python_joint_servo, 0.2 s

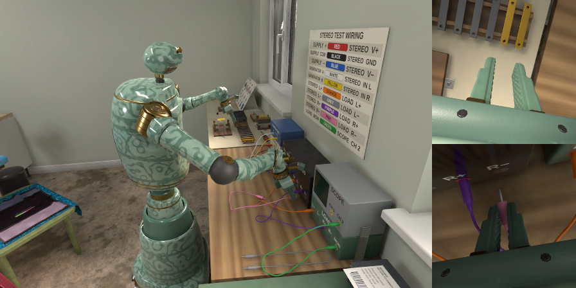R joints 69 37 -81 83 69 -73 73, 605 -228 45, 41 0 -91, -1 -100 0, 10. L joints 2 60 17 109 91 -101 40, 444 505 161, 39 1 -92, 1 -100 -1, 23. Torso joints 312. Base. Camera 272 -1104 707, 2 91 -41, 100 -5 -7
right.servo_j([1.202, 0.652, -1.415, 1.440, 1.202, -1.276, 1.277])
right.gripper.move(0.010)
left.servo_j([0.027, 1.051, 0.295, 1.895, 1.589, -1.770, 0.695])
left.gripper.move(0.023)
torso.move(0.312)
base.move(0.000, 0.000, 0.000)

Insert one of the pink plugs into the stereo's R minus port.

right.servo_j([1.204, 0.649, -1.413, 1.428, 1.207, -1.273, 1.266])
right.gripper.move(0.000)
